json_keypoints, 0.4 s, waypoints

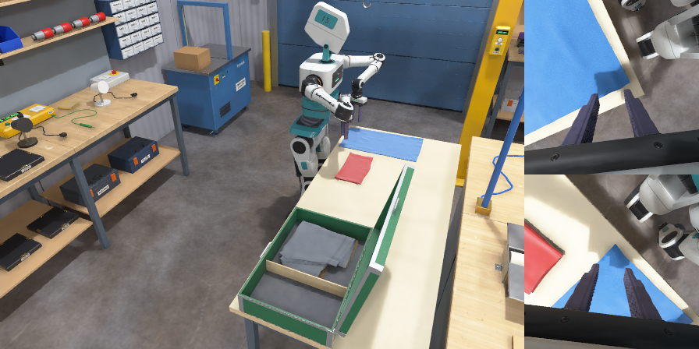R 254 -110 78, 7 0 -100, -61 79 -4, 44. L 255 145 78, 6 0 -100, -95 30 -5, 44. Base. Camera 842 -2290 1319, -40 72 -57, 89 46 -4
{"right": {"points": [245.9, -110.1, 197.7, 273.1, -135.0, 79.2, 234.4, -84.7, 76.7]}, "left": {"points": [248.2, 145.4, 197.8, 224.7, 155.0, 76.3, 285.2, 135.6, 79.7]}, "base": [0.0, 0.0, 0.000]}

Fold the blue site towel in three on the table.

{"right": {"points": [269.6, -110.3, 234.4, 279.7, -140.2, 114.3, 264.6, -78.5, 114.5]}, "left": {"points": [268.7, 147.4, 234.2, 242.3, 152.3, 113.0, 303.9, 136.6, 115.7]}}
